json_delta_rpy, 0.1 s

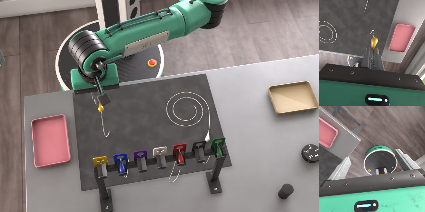R 626 37 215, 0 0 -100, 0 -100 0, 110. L 619 444 269, -1 0 -100, 63 -78 0, 5. Camera 1054 847 1225, -44 -23 -87, -48 88 1

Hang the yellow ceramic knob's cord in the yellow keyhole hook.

{"right": {"position": {"x": 0.0, "y": -0.1, "z": 0.0}}, "left": {"position": {"x": 21.9, "y": 11.3, "z": -4.9}, "grip": 0.00}}
